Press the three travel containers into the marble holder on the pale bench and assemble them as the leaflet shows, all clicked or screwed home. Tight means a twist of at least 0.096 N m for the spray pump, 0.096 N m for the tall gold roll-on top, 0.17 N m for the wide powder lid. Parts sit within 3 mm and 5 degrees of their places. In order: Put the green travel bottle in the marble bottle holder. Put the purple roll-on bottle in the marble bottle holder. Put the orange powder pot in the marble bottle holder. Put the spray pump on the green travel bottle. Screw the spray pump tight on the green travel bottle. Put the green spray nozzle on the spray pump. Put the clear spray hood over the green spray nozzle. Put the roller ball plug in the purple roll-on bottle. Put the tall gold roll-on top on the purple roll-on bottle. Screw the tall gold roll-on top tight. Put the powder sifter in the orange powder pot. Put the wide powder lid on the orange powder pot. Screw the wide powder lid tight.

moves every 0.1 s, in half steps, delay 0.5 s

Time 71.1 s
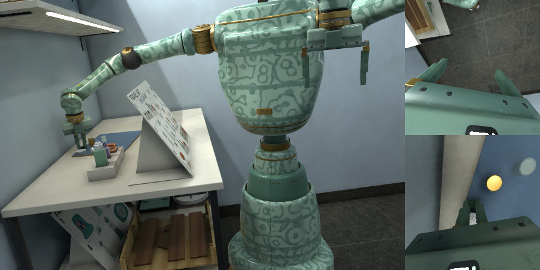C516 R361591560492598515588500548014e426505578 L573532432500600500591500459110e643481453

R567426447500508498500
R576442434502508498500
R581458424502510498500
R579470416500510498500
R574476412500510498500e491480461
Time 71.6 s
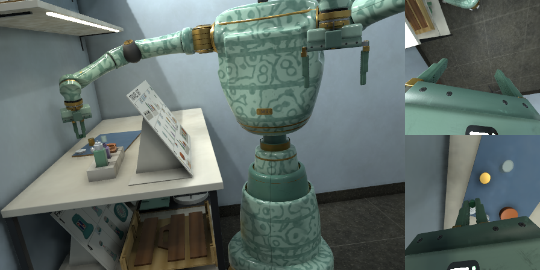C516 R365575557491598515589501545014e426498588 L573532432500600500591500459110e643481453

R570480405500510498500e489476443
R566484401500510500500e491476433
R561488399500508500500
R555488396500508498500
R547490396500508498500
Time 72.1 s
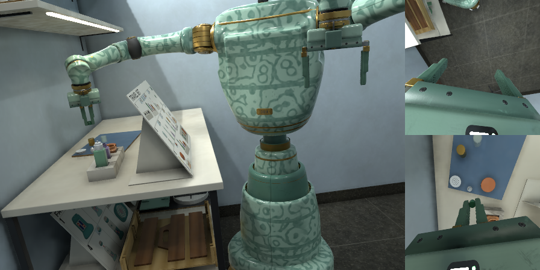C516 R386560537493598516593501537014e426493588 L573532432500600500591500459110e643481453

R539492393498508500500
R531496394498508502500
R522500403498506502500
R512508429498504500500
R504512456
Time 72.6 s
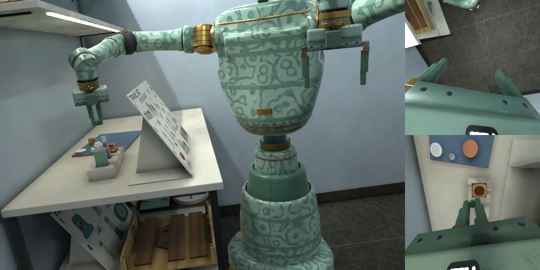C516 R401557513495598517596500530014e425489571 L573532432500600500591500459110e643481453

R498508480
hold
hold
hold
hold
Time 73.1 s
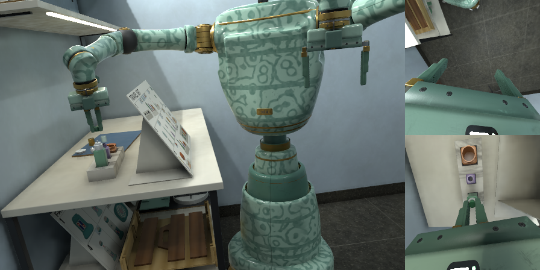C516 R409557487496598518597500523014e430489546 L573532432500600500591500459110e643481453

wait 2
R500510502
R500520502
R498522502
R498520502
R500518502
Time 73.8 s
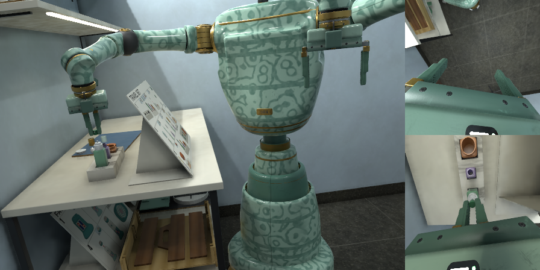C516 R409558484496598517597500523014e431490543 L573532432500600500591500459110e643481453

R500514500
R500514502
R500516502
hold
R500512502
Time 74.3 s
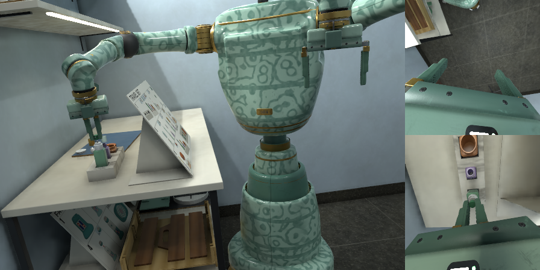C516 R408563484496598517597500523014e431493543 L573532432500600500591500459110e643482453

R500508502
hold
hold
R500502502500500500516
R500500502
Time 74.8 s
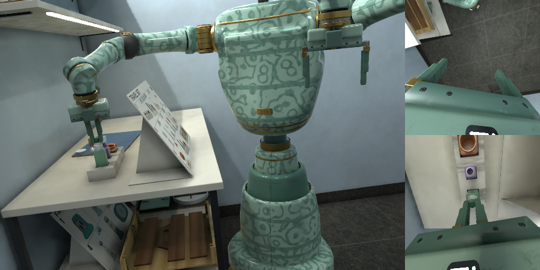C516 R408565484496598517597500523014e431494542 L573532432500600500591500459110e643482453

hold
hold
R502496500
hold
R500498500
hold
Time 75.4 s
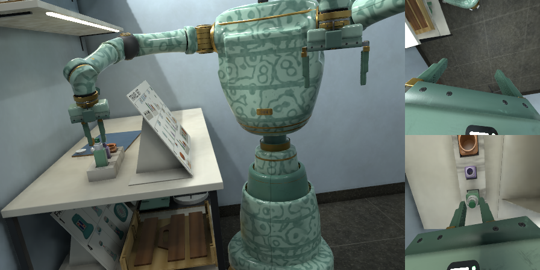C516 R408565484496598517597500523030e431494543 L573532432500600500591500459110e643482453

hold
R497478512500494500500
R492458529500484500500
R480466567498464498500
R468488602496442498500
R460500617496426496500
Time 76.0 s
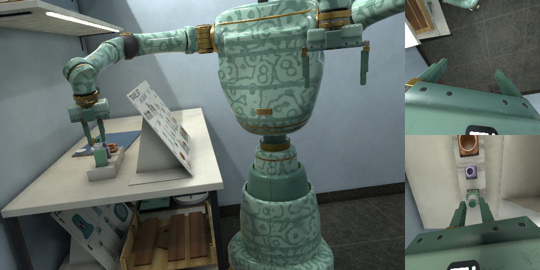C516 R408565484496599517597500523030e431494543 L573532432500600500591500459110e643481453

R462504619496418496500
R467506614496414496500
R467506610497414494512
R467506608499414494500
R469508606500412494500
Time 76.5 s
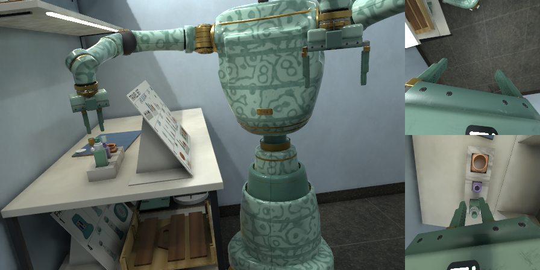C516 R403559501491599513584500554030e425490566 L573532432500600500591500459110e643482453

R469508604500412494500
R469508606500412494500
R469512608502412494500e531526561
R469514610502412494500e530524553
R469520612502414494500e525514542
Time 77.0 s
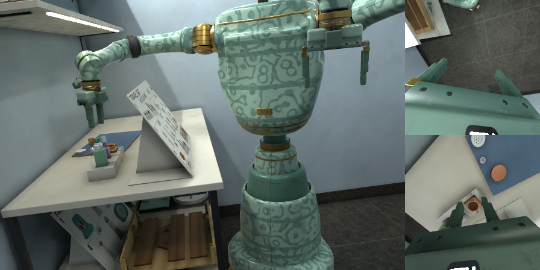C516 R394560528490599502527501596042e427495593 L573532432500600500591500459110e643482453

R467530614504416496500e523510534
R469548604504422498500
R475562584504432498500
R484560553504450498500
R494546524502470500500
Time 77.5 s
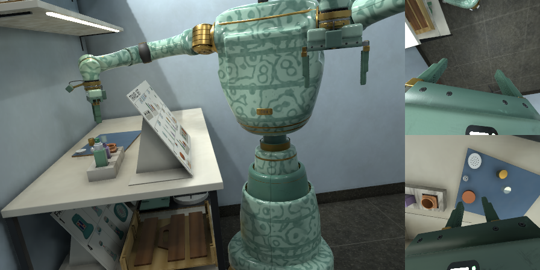C516 R385563557496600497447500585042e436502613 L573532432500600500591500459110e643481453

R500524506502486502500
R500506502
hold
R500500500
hold
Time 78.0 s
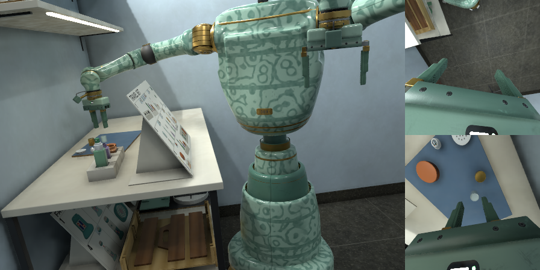C516 R378576581500600499406501535042e439503617 L573532432500600500591500459110e643481453

hold
hold
R502512500
R502528502
R500536502
R498538500500500500490
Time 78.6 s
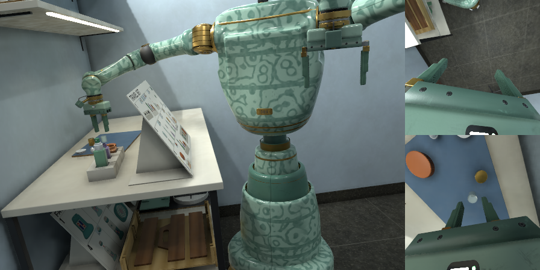C516 R378580582500600500404500529042e438503616 L573532432500600500591500459110e643481453

R500532500
R502522500e493494489
R502510502498500500500
hold
hold
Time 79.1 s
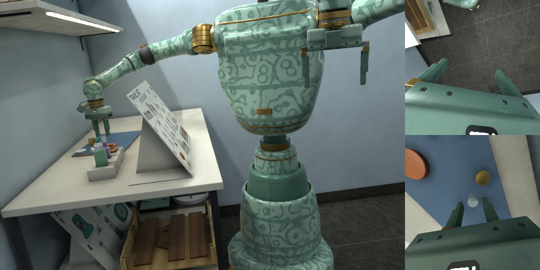C516 R378586582500600500404500529042e437504615 L573532432500600500591500459110e643481453

hold
R500500500500500500468
hold
hold
hold
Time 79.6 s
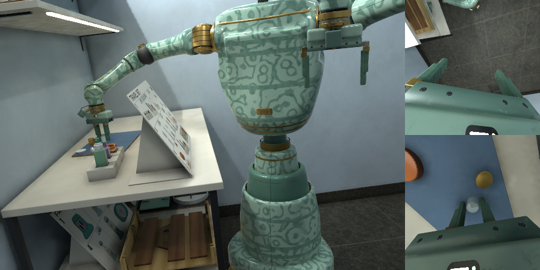C516 R378590582500600500404500529032e436503612 L573532432500600500591500459110e643481453

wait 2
R502470498
R502436494
R508410481
R513398459
R522406432
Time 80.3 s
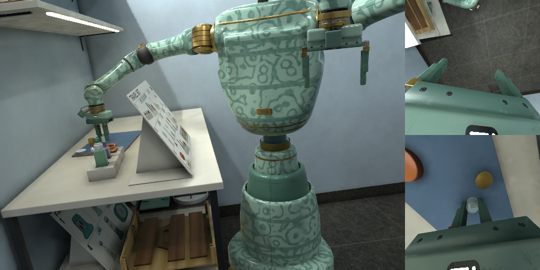C516 R378590582500600500404500529024e436503612 L573532432500600500591500459110e643481453

R528424408
R533444392
R536458385
R536470383
R538476381500500500500
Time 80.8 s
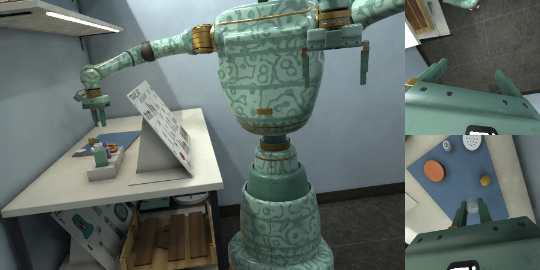C516 R380568573499600499404500529024e438499616 L573532432500600500591500459110e643481453

R538482381
R538484379
R538488379
R538490379
R536492381e488486399
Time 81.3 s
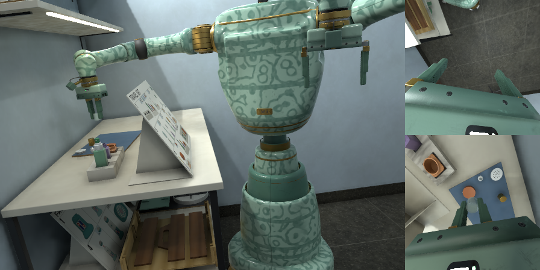C516 R389558546500600500404500529024e432497606 L573532432500600500591500459110e643481453

R536492381
R536494385
R533498392
R525506420
R514512451
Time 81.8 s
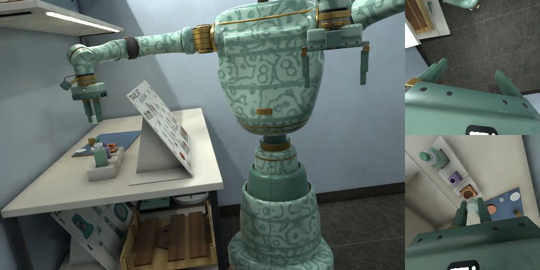C516 R399554512501600500404500529024e425495583 L573532432500600500591500459110e643481453

R504508480
R500502496
hold
hold
hold
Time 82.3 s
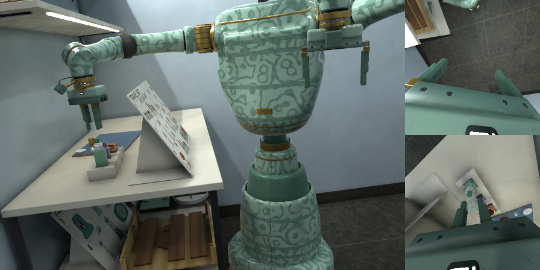C516 R408555484500600500404500529024e427493554 L573532432500600500591500459110e643481453

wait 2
R502512502
R502524502
R502530502
R502530502
R502524500
R500518500
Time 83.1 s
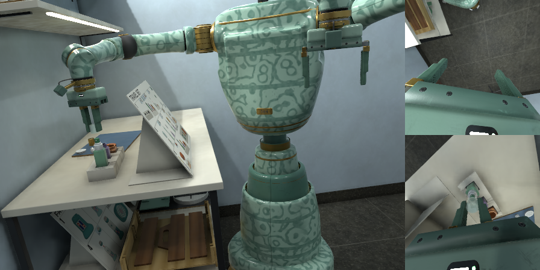C516 R408556484500600500404500529024e427494554 L573532432500600500591500459110e643481453

R500516500
R502514500
R502512500
R500516502
hold
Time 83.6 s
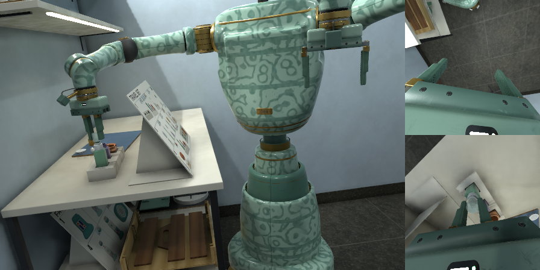C516 R409563484500600500404500529024e427497554 L573532432500600500591500459110e643481453

hold
hold
hold
R500506500502500500517
R500500500
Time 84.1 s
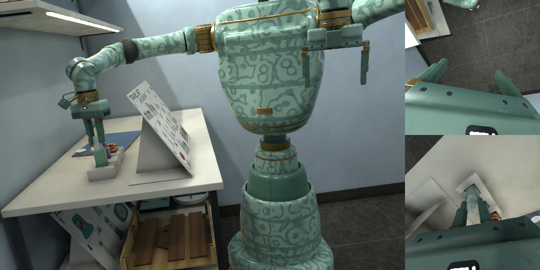C516 R408565484500600499404500529024e428498553 L574532432500600500591500459110e643481453

R500496500
hold
R502496502
hold
hold
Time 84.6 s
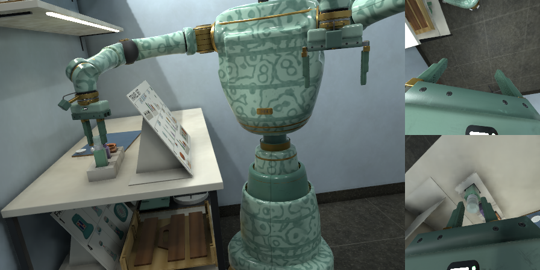C516 R408566484500600500404500529041e428498553 L573532432500600500591500459110e643481453

hold
hold
R502474500
R501454506
R501450538
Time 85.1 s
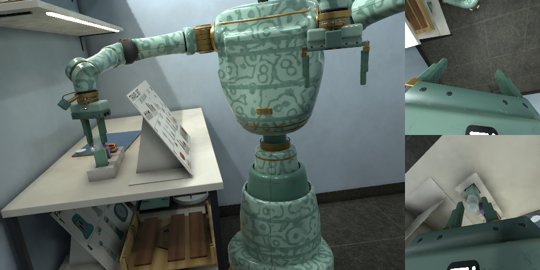C516 R408565484500600500404500529041e428498553 L573532432500600500591500459110e643481453

R500458574
R494472600
R487486611
R477496612
R467500610500500498492
R455504607
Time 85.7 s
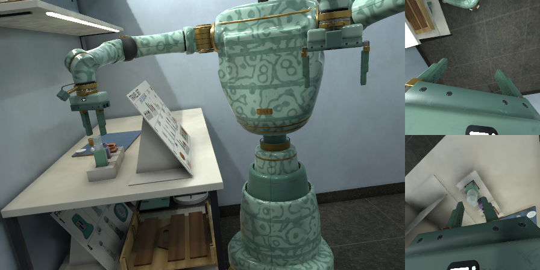C516 R409557489500600500404500529041e426494562 L573532432500600500591500459110e643481453

R445510602
R438520593
R433530585
R430546572
R433562559
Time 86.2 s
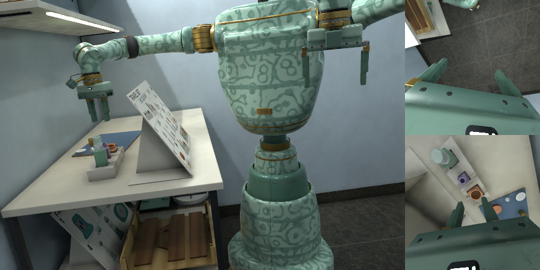C516 R403554515500600499404500529036e426494585 L573532432500600500591500459110e643481453

R449576540
R464582523
R481568508
R494546501
R500522500
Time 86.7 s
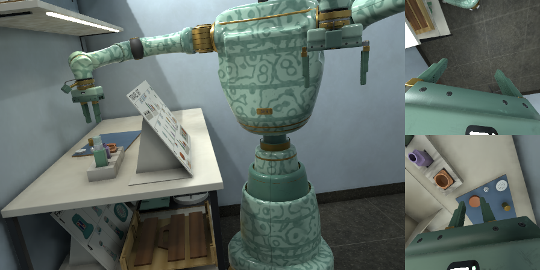C516 R386561539501600500404501529033e429496597 L573532432500600500591500459110e643481453

hold
R500500500
hold
hold
hold
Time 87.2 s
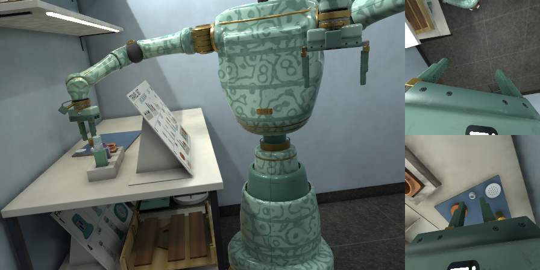C516 R378580545501600500404500529033e427499592 L573532432500600500591500459110e643481453

hold
R502520500
R504540500500500500490
R502542500
R502534500
R500518502
R500504502
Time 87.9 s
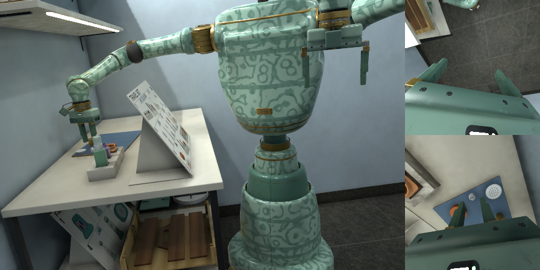C516 R377580545500600500404500529033e427499592 L573532432500600500591500459110e643481453

hold
hold
hold
R500498500500500500477
hold
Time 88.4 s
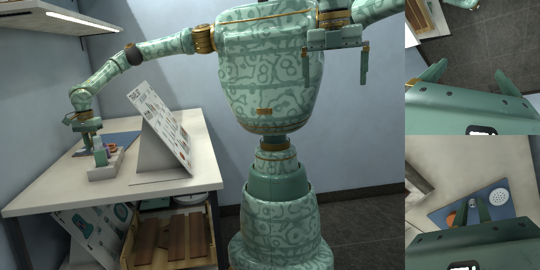C516 R378590545500600500404500529023e427502588 L573532432500600500591500459110e643481453

hold
R502500500
hold
hold
hold
R500476500
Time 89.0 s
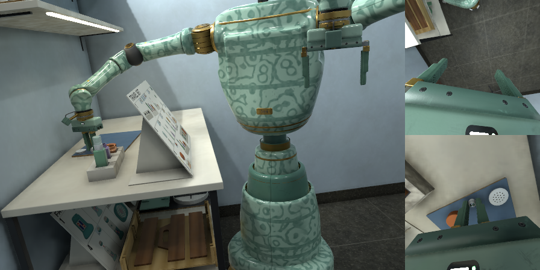C516 R378589545500600500404500529017e427502588 L573532432500600500591500459110e643481453

R502448496
R511424485
R523414470
R535422447
R546440428
R555460414
R560474409
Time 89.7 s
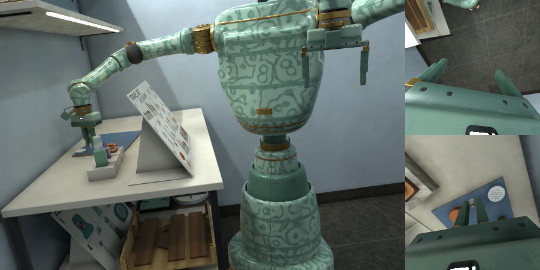C516 R378582544500600500404500529016e427500591 L573532432500600500591500459110e643481453

R560482407
R560486409
R557488412
R551494422e497494442
R537504445
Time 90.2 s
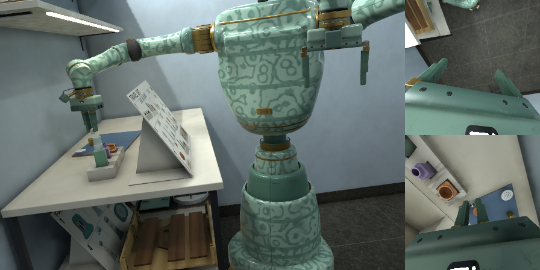C516 R390566527500600500404500529016e427497590 L573532432500600500591500459110e643481453

R521510468
R509510489
hold
hold
hold
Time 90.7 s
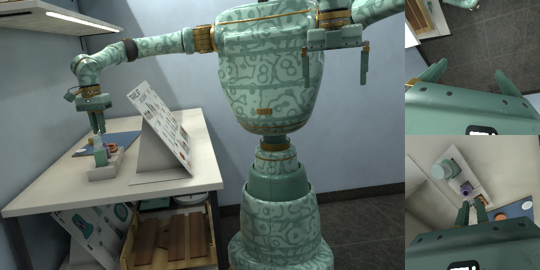C516 R405563504500600500404500529016e425497574 L573532432500600500591500459110e643481453

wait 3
R500510500
R500522500
R500526500
R500522500
R502516500
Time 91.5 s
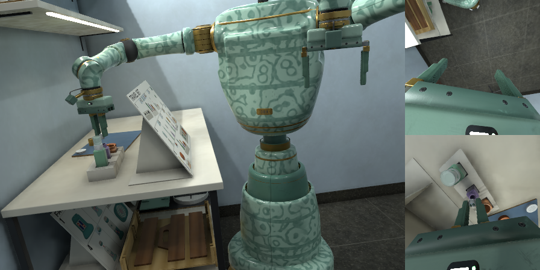C516 R407565501500600500404500529016e425497570 L573532432500600500591500459110e643481453

R500516500
R500520500
R500524500
hold
hold
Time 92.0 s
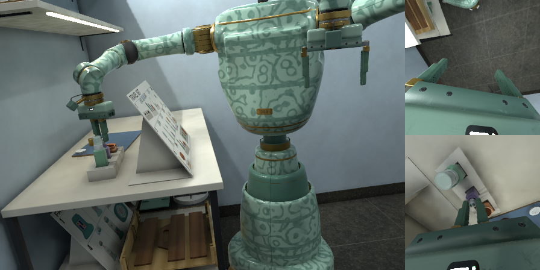C516 R406570501501600500404500529016e425499570 L573532432500600500591500459110e643481453

hold
R500506500500498500517
R500500500
R500498500
hold
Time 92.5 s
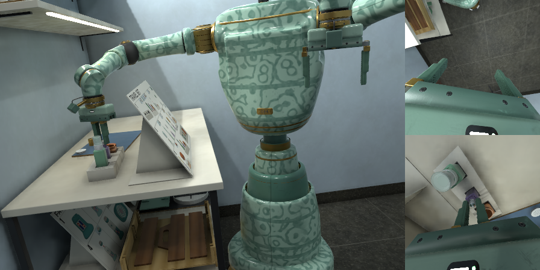C516 R407571501500600500404500529016e425500569 L574532432500600500591500459110e643481453

hold
hold
hold
hold
hold
R501476510
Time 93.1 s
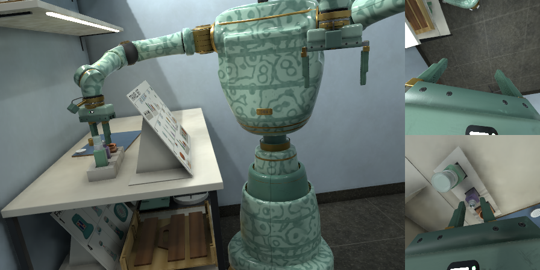C516 R406571501500600500404500528033e425500569 L573532432500600500591500459110e643481453

R500458528
R494468568500496500500
R487488603500492500500
R476500622500490498500
R468504624502488498500
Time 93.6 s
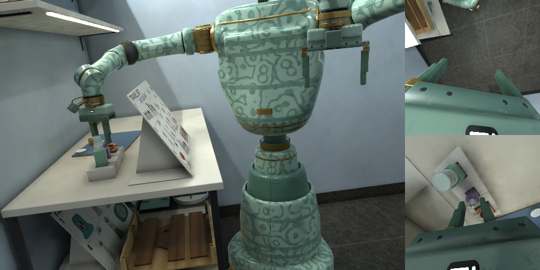C516 R407571501500600500404500528033e425499569 L573532432500600500591500459110e643481453

R458506621502488500500
R450508616500488500508
R443508612500488500500
R435510609500488500500
R425512602500488500500
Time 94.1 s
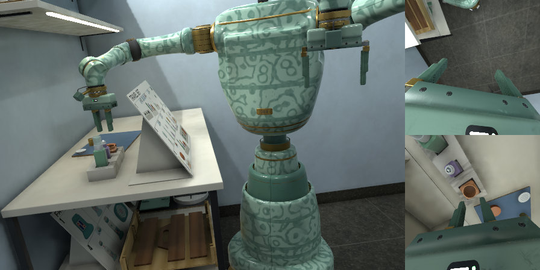C516 R402565525500600499403500523033e427497589 L573532432500600500591500459110e643481453

R420516596502490500500
R417524583502490500500
R420534568500492500500
R442538541500494502500
R468536519
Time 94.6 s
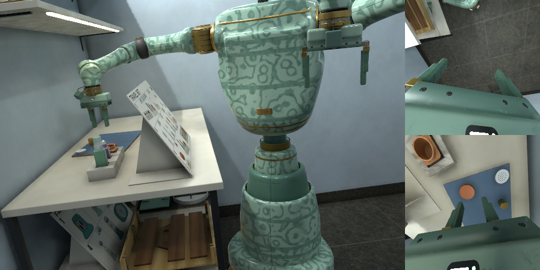C516 R387568555500600499401500511041e433496608 L573532432500600500591500459110e643481453

R488522505502498502500
hold
R500500500
hold
hold
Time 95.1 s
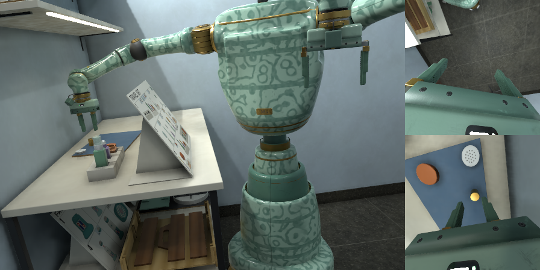C516 R367577573500600499400500503041e430498601 L573532432500600500591500459110e643481453

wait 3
R502514500
R502530500
R502538498
R502540500500500500490
R500532502
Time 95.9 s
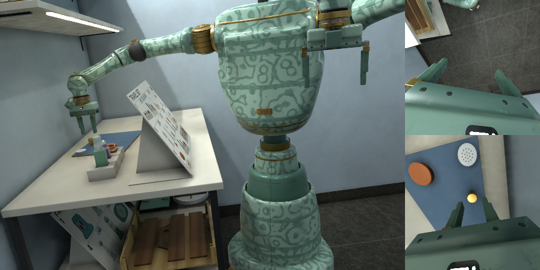C516 R367578573500600500400500503041e430498600 L573532432500600500591500459110e643481453

R500522500
R500512500
hold
hold
R502498502500500500468
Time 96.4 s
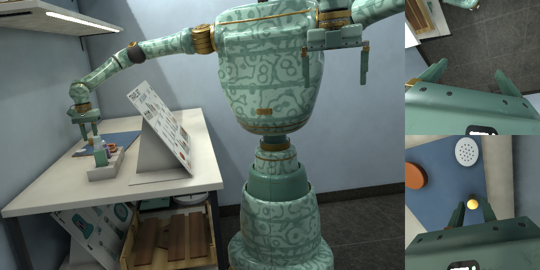C516 R367587573500600500400500503031e429500597 L573532432500600500591500459110e643481453

hold
hold
hold
hold
hold
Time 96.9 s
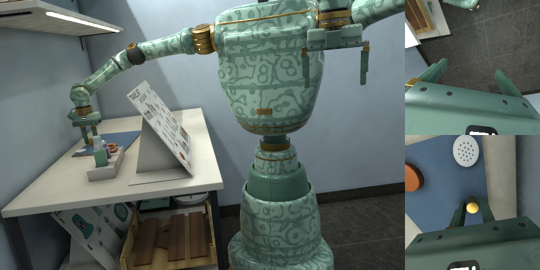C516 R367589573500600500400500503031e428502595 L573532432500600500591500459110e643481453

R500472498500496500500
R501444492500492500500
R502420474500484500500
R504410452500474500500
R508420426500466498500
R516438405500464498500
R525456392500460500500
R533468388500458500500
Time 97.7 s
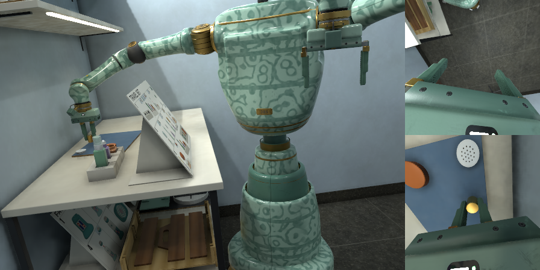C516 R367583572500600500400500500024e429499598 L573532432500600500591500459110e643481453

R541476389500458498500
R549482390500458500500
R555486394500458500500
R563488399498458500500
R570490403498460498500e496492455
